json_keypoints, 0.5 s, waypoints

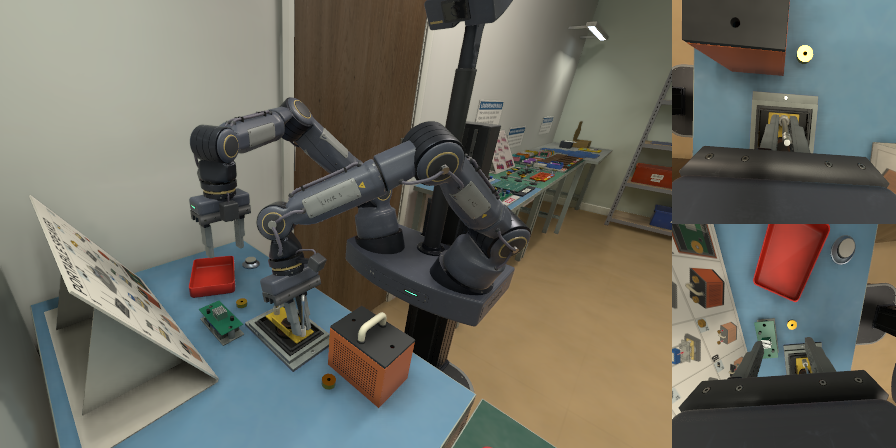R 578 -198 164, 0 0 -100, -100 0 0, 59. L 531 8 49, 0 32 -95, 100 -1 -1, 14. Base. Camera 859 395 499, -67 -63 -40, -70 71 6
{"right": {"points": [577.8, -198.5, 283.9, 617.3, -198.6, 163.9, 538.2, -198.2, 164.0]}, "left": {"points": [530.9, -31.0, 162.2, 547.5, 7.6, 48.5, 513.9, 8.0, 48.7]}, "base": [0.0, 0.0, 0.000]}

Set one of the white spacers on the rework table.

{"right": {"points": [578.0, -197.9, 283.9, 617.5, -198.0, 163.9, 538.4, -197.6, 163.9]}, "left": {"points": [543.5, -18.6, 282.8, 558.6, 20.0, 169.2, 527.9, 20.4, 169.3]}, "base": [-0.2, 0.1, 0.000]}
